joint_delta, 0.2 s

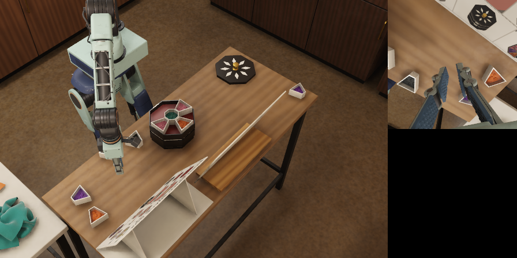R joints 33 40 -8 87 8 54 -94, 461 -343 160, 0 2 -100, 76 -65 -2, 20. Torso joints 412. Base. Camera 1229 -830 1479, -41 47 -78, 75 66 1

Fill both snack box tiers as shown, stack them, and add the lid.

R567586537360470546343500
